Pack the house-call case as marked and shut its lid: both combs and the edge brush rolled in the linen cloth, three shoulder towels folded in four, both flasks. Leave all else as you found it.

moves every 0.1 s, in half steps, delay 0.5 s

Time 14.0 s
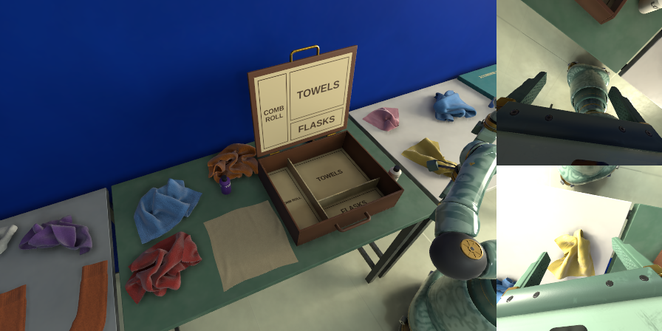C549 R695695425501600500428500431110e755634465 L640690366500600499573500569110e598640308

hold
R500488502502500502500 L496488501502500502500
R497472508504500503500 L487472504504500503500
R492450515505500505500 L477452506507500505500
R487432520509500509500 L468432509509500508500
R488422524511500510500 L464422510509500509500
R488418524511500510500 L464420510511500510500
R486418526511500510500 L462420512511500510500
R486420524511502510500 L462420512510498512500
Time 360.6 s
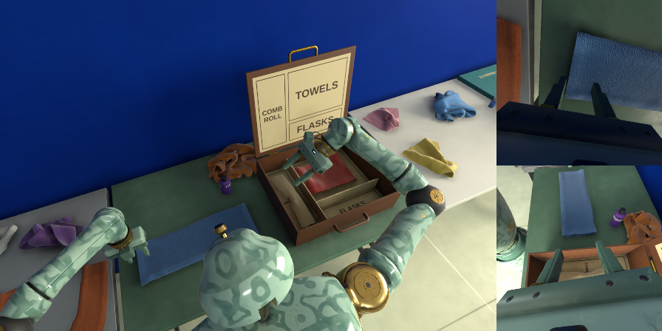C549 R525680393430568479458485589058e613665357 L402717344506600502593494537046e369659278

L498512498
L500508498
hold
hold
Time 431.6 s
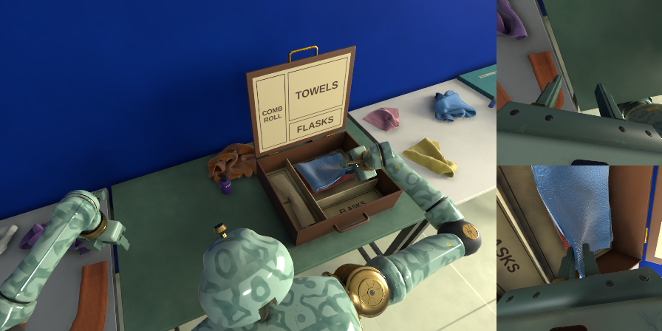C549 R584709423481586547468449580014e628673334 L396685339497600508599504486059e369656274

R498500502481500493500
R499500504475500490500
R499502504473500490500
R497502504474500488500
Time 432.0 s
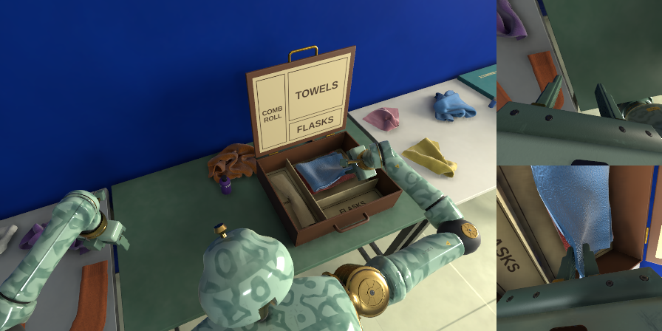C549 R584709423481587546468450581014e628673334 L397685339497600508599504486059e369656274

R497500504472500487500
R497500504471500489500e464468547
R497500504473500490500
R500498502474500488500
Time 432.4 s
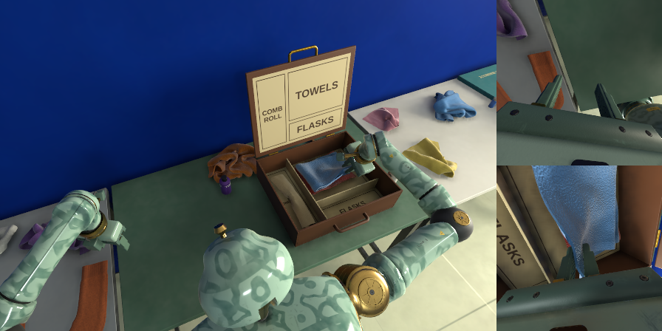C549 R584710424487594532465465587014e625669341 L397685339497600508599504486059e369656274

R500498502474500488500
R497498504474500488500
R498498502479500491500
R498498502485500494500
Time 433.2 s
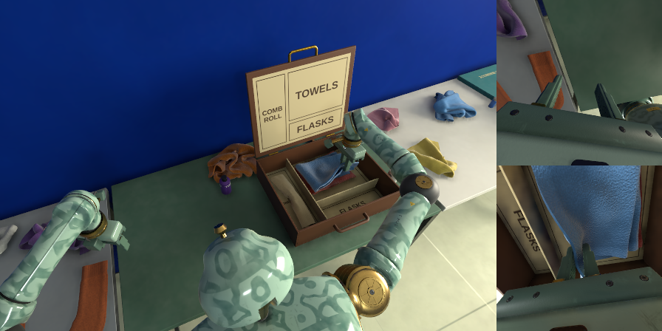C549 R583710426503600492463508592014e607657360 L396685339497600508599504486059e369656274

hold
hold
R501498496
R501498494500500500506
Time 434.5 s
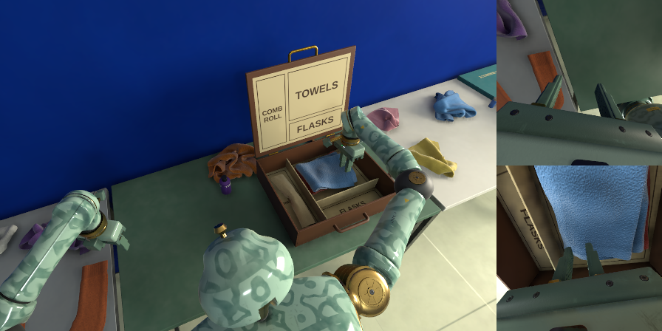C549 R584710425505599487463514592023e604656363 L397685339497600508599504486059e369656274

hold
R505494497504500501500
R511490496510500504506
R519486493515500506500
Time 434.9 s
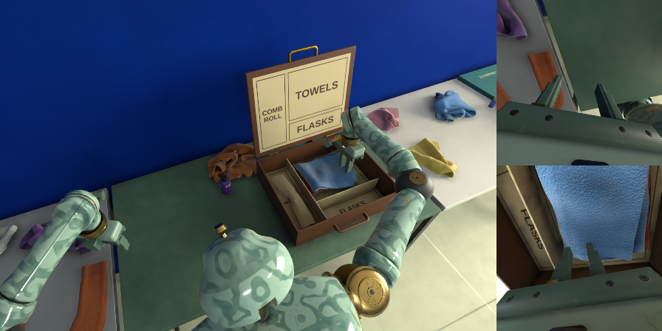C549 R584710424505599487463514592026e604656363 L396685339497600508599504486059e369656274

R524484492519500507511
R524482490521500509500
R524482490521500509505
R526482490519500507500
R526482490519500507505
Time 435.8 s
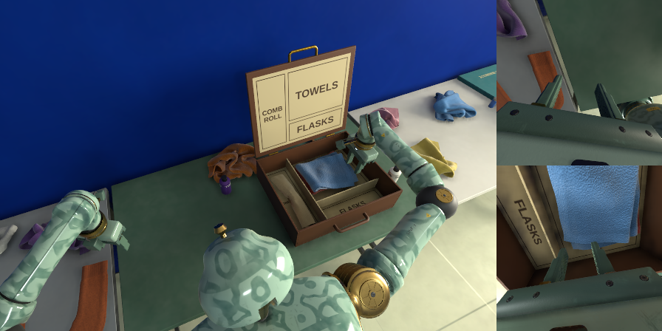C549 R590705422497600507463493592042e616660352 L397685339497600508599504486059e369656274

R524482490521500509500
R524482490519500509503
R519484493515500506500
R513488494512500504500
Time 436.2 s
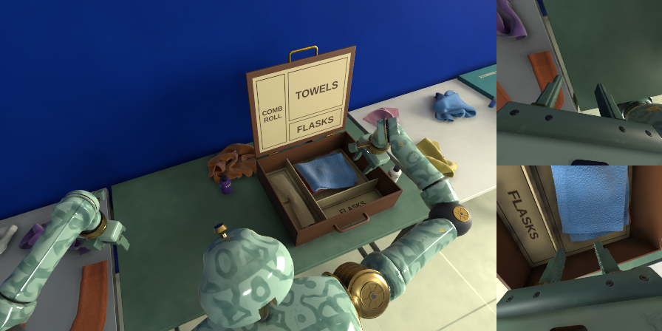C549 R596702420491597522464476590052e623666343 L397685339497600508599504486059e369656274

R507494497
hold
hold
hold
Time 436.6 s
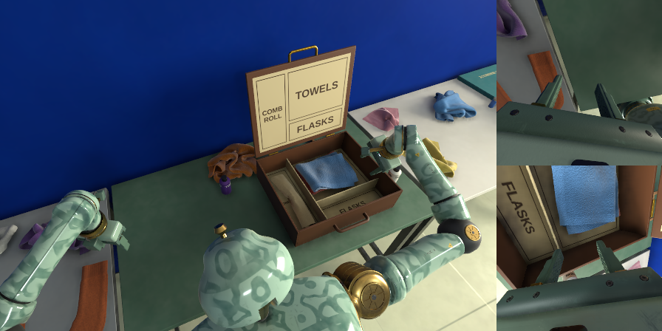C549 R601698418485592536465462586060e628672335 L397685339497600508599504486059e369656274

R491500505496500499497
R482500513492500497493
R470502524489500494500
R463504531485500494495
R460506532483500493500
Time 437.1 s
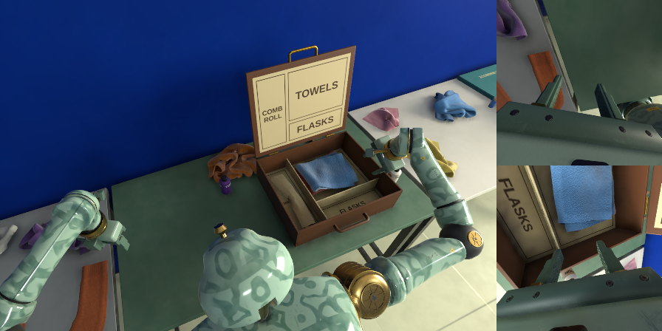C549 R602697418484591539466458584060e629674332 L396685339497600508599504486059e369656274

R465506531483500493497
R469506529485500494500
R473508528485500494500
R475510528487500494500e457470544
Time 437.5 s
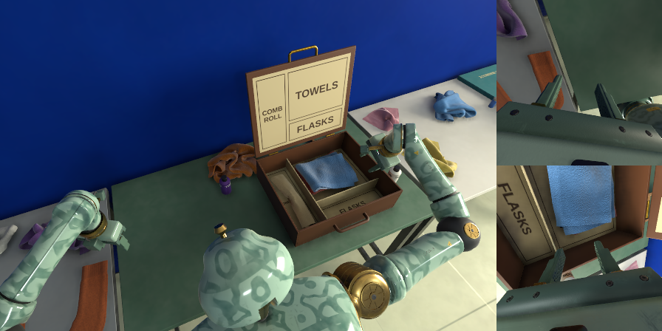C549 R598697421486593534465463586053e627670337 L397685339497600508599504486059e369656274

R477510529490500496500e459476540
R479510527490500496500e458480538
R480514525490500496496
R482516525491500494500
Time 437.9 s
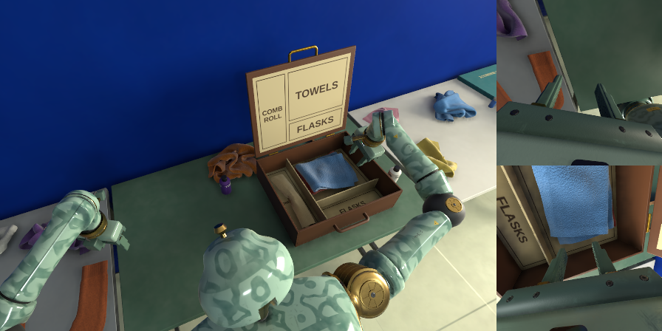C549 R591699428491597522464476590045e619662349 L397685339497600508599504486059e369656274

R484518524491500494500
R484518524490500496500
R486518522490500496500
R491516517492500497500
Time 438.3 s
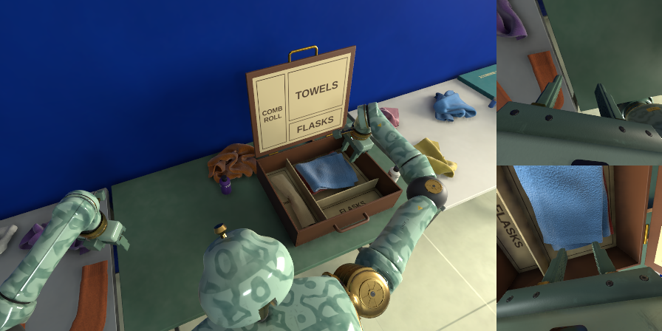C549 R586702434495599512463487592045e609656358 L397685339497600508599504486059e369656274

R494512509494500497500
R497506504
hold
hold
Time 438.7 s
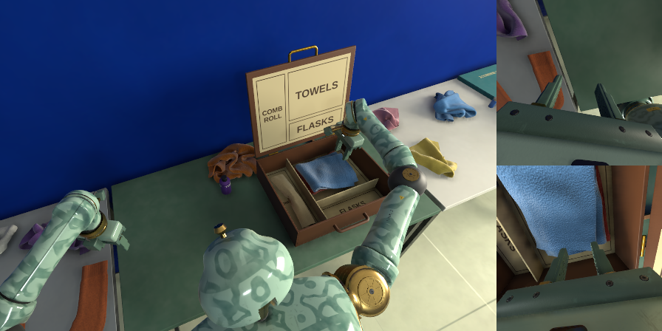C549 R582706439498600504463495593041e599655366 L396685339497600508599504486059e369656274

hold
hold
R500504502494500497500
R499510504489500494500
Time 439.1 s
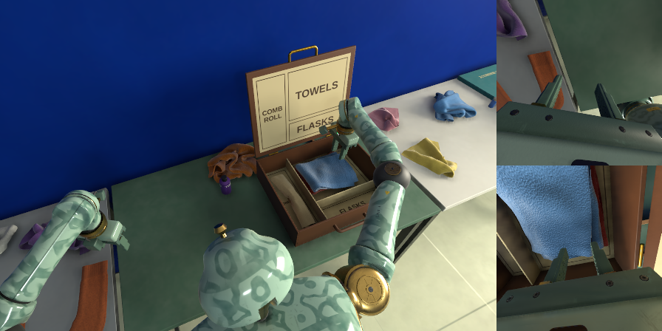C549 R580709442500600499463500593041e592656371 L396685339497600508599504486059e369656274

R497514506485500494500
R499514504483500493500
R496512501485500494500
R492506501490500496500e409538522
hold
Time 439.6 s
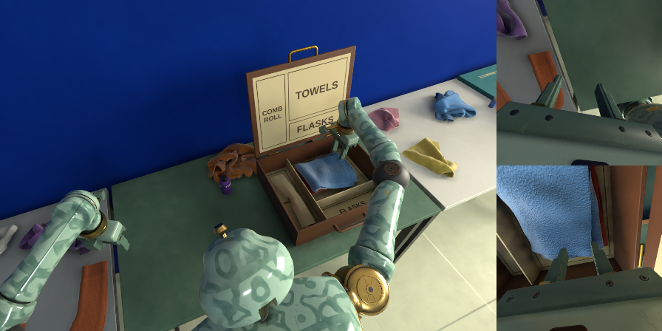C549 R581709442501600498462502593041e590656372 L397685339497600508599504486059e369656274

hold
hold
hold
hold
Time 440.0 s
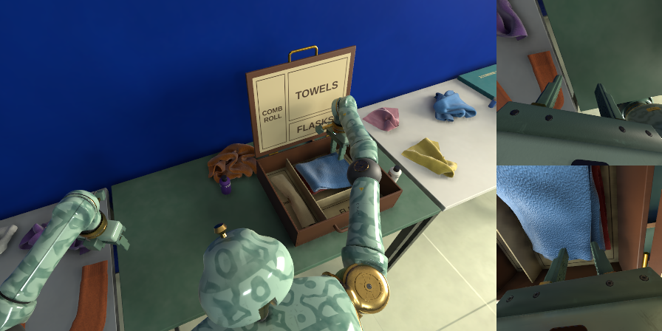C549 R580712443505599487463514592041e573661378 L397685339497600508599504486059e369656274

R500502500501498492500e525482494
R496504499504498485500e551468486
R496506497507498481500
R496508499507496481500
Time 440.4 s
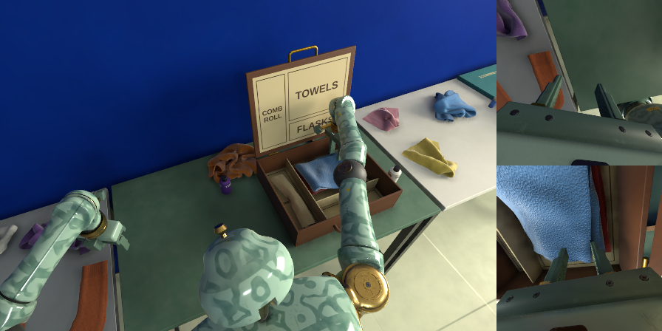C549 R579712443506599485463516592041e567663380 L397685339497600508599504486059e369656274

R498512500504496486500
R500512500
R500512498
R500514498
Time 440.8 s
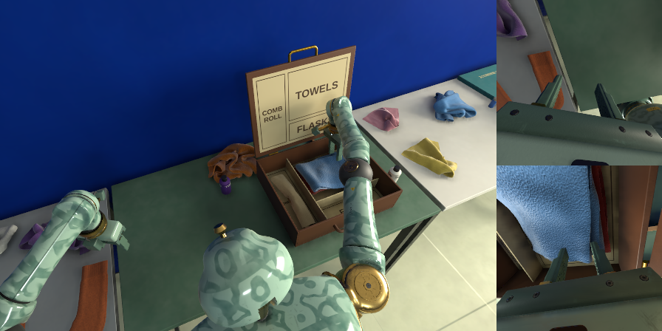C549 R579713444512598486463517591041e572660379 L396685339497600508599504486059e369656274

R500514498
R500510498
hold
hold
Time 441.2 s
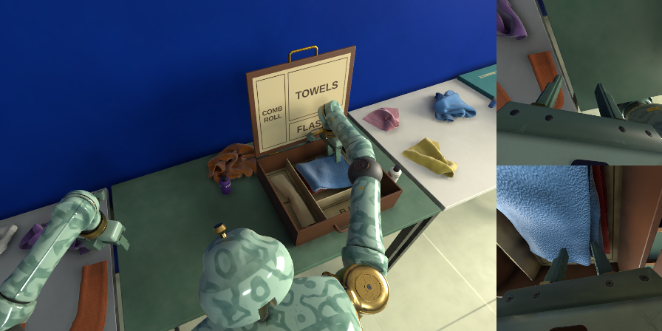C549 R578716444521597490463518591041e576658377 L396685339497600508599504486059e369656274

hold
R500500500500500500497
R500500500500500500496
R500498500
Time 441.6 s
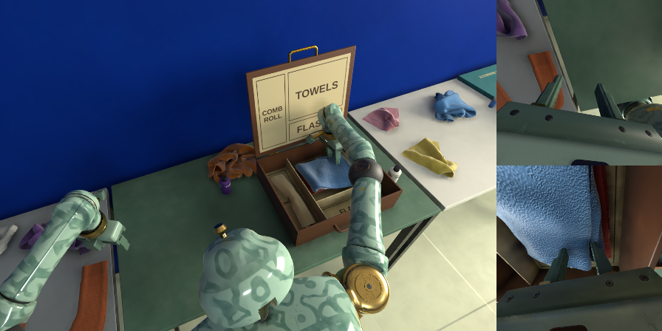C549 R578719443521597490463518591041e577660377 L396685339497600508599504486059e369656274

hold
R500498500500500500497
hold
R500500500500500500496
R500500502
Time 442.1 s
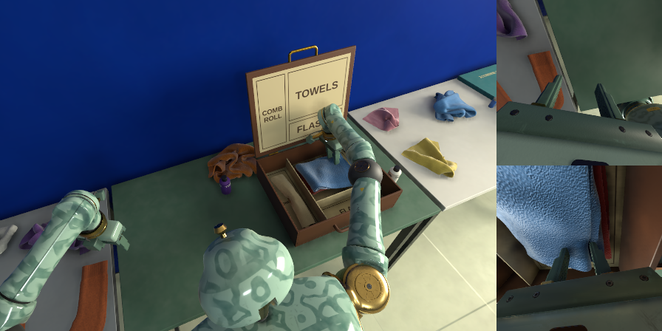C549 R578719443521597490463518591037e577660377 L396685339497600508599504486059e369656274

R500498502502500500495
R500498502
R500498502500500500495
hold
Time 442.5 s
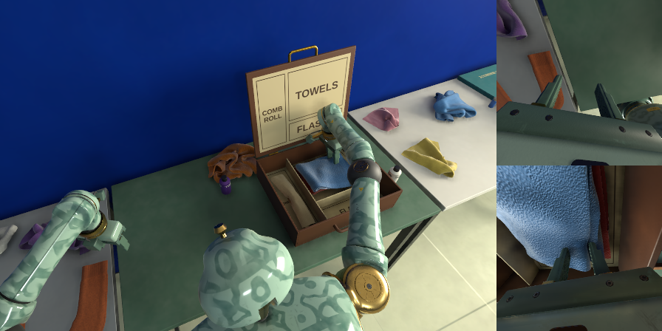C549 R578719444521597490463518591034e576660378 L396685339497600508599504486059e369656274

R500500500500500500495
R500500500
R500498502500500500497
hold
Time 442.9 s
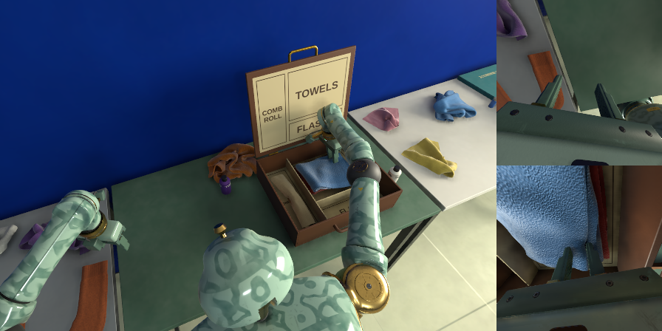C549 R578719444521597490463517591025e576660378 L396685339497600508599504486059e369656274

hold
hold
R500500498500502500496
hold
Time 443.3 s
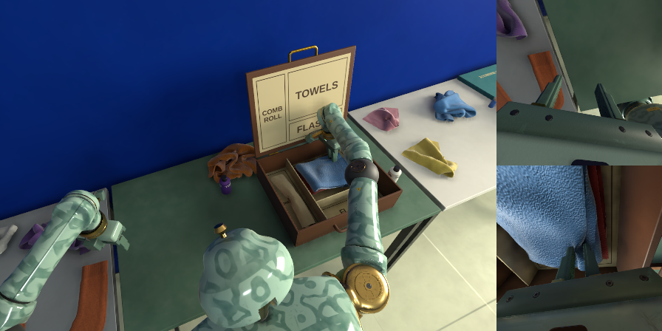C549 R578719445521597490463517591016e575661378 L397685339497600508599504486059e369656274

hold
R500498500500498500495
hold
hold
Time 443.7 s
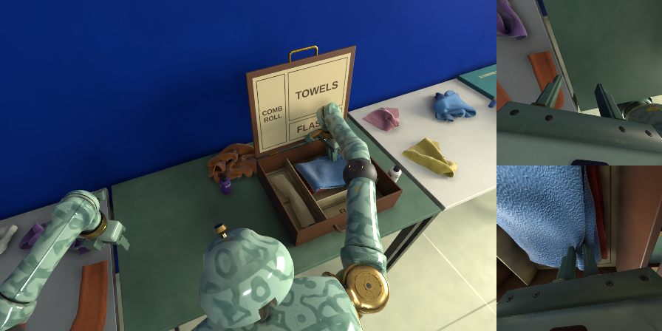C549 R578719445521597490463517591014e573661378 L397685339497600508599504486059e369656274

hold
hold
hold
hold
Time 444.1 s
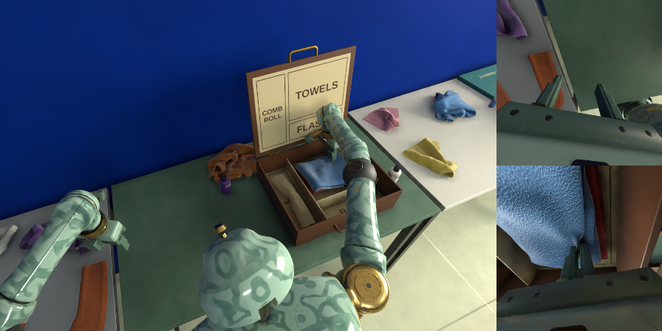C549 R578719445521597490463518591006e573661378 L396685339497600508599504486059e369656274

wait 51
R502492498502500500500
R502486500504500501500
R500480500506500501500
R498478500506500503490
R500478500506500503500
R500482500506500503500
R500488502506500503500
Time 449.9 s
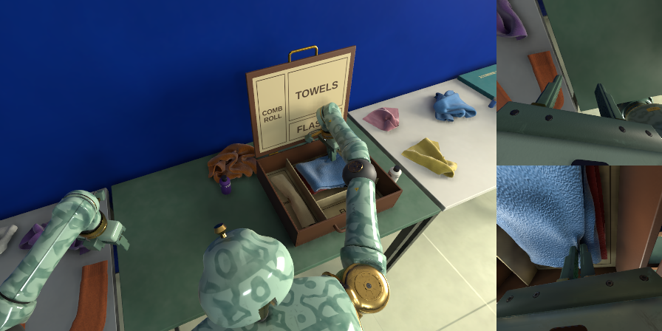C549 R578718445521597490463517591006e574661378 L396685339497600508599504486059e369656274

R500494502508500503500
R498498510515500506500
R497502518523500510500
R495506519525500510500
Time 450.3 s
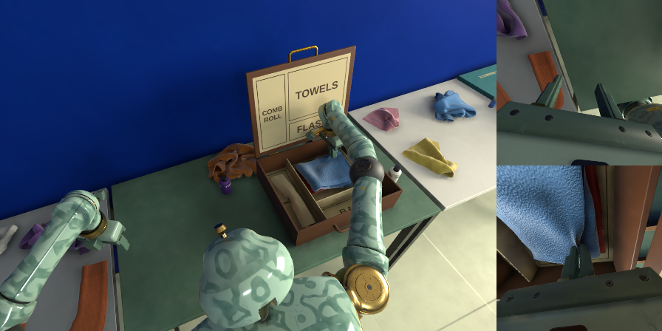C549 R578714445520598494463513592005e578657377 L396685339497600508599504486059e369656274

R496508515523500510500
R497510508513500506500
R500512502
R500512500
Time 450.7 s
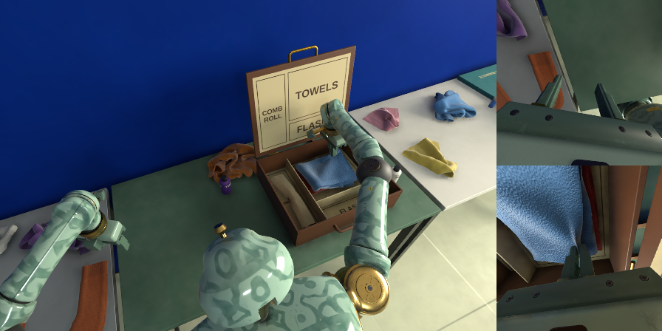C549 R577713447517599501462506593005e583656375 L396685339497600508599504486059e369656274

R500510500
hold
hold
hold
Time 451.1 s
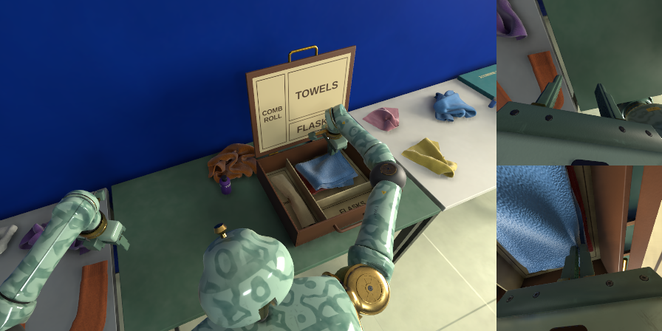C549 R576715450511598515463490592005e590658372 L397685339497600508599504486059e369656274

R500500498500500500519
hold
hold
hold
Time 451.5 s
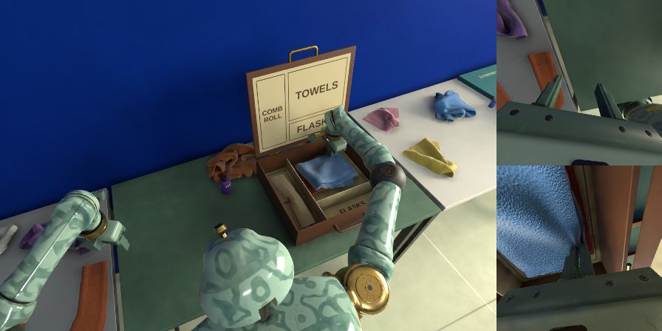C549 R576717450511598515463490592005e590659372 L396685339497600508599504486059e369656274

hold
hold
hold
hold
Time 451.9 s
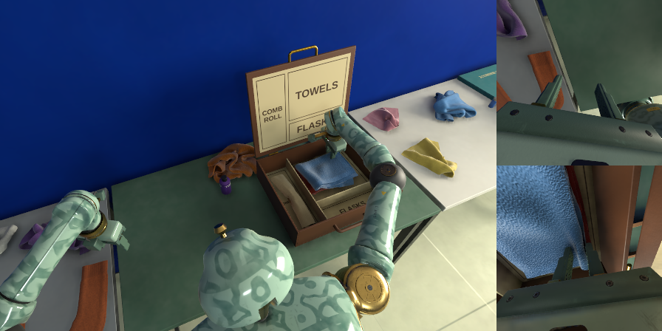C549 R576717450511598515463490592024e591659372 L396685339497600508599504486059e369656274

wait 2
R502494500502500500500
R502490500
R500482498502500500500
R500478498502500500500
R501476496
R501474496502500500500
R503472496
R503470496502500502507
R503470494501500504500
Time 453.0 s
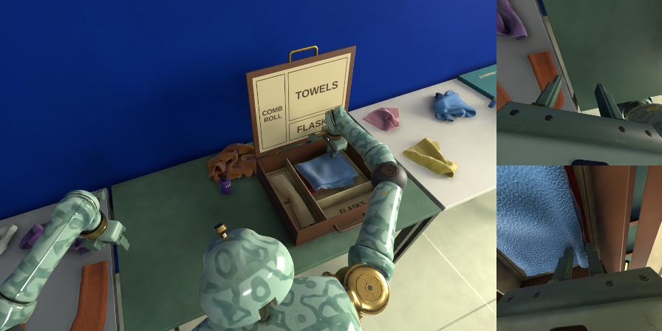C549 R576715450511598516463489592024e591658371 L397685339497600508599504486059e369656274

R504468490499500504514
R506466487495500505500
R509464481493498507506
R514464478495498507500
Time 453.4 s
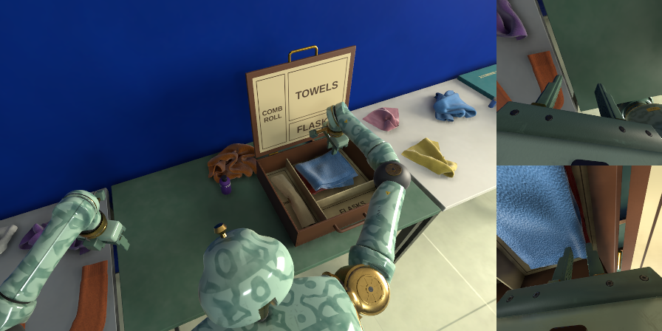C549 R577710449510598518463487592024e592656370 L396685339497600508599504486059e369656274

R519462473495500505507
R521460469495500505500
R521458467495498505506
R526454464493498507500
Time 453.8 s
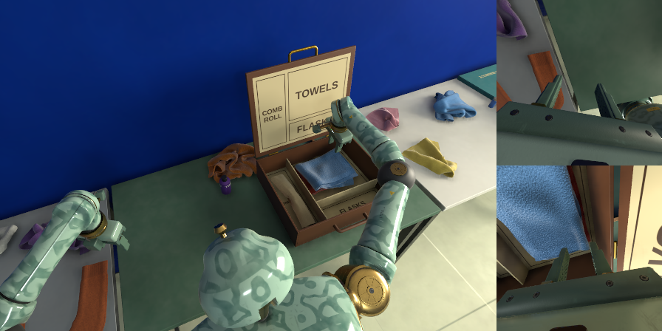C549 R577703448507598517463487592038e594653369 L396685339497600508599504486059e369656274

R526454462493500507503
R523464467495500505500
R516472476
R510486487498500502500
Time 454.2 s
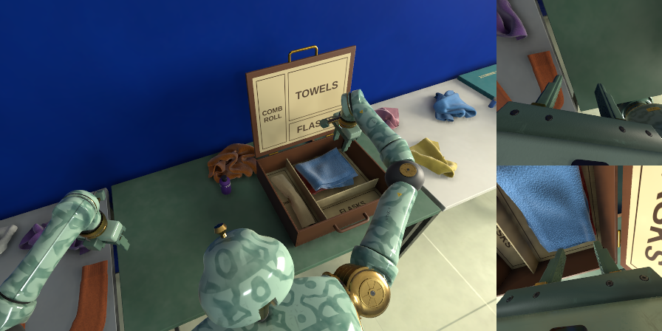C549 R581695442502599513463489592051e598650366 L397685339497600508599504486059e369656274

hold
hold
hold
R486496488500506500500
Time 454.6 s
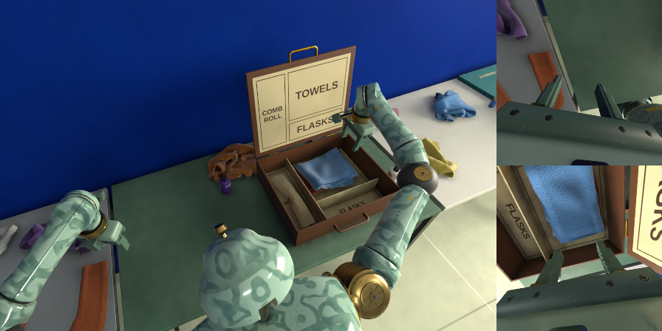C549 R586686435498600509463490592060e603647361 L397685339497600508599504486059e369656274

R471492477500514502503
R455488466499524504500
R442488456499532504500
R434488455499534504500
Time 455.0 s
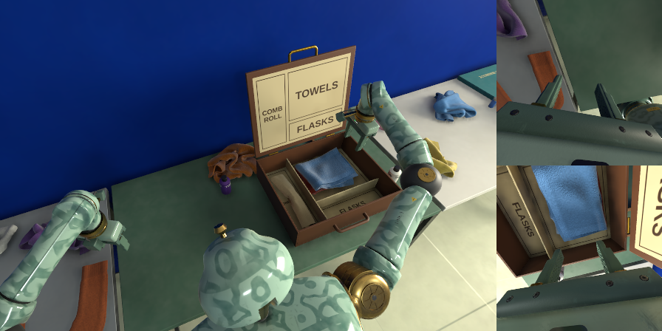C549 R587685434497600508463491592060e603646360 L396685339497600508599504486059e369656274

R432488455501534506503
R430490456501534506500
R428490458499534506500
R427492462499534506500
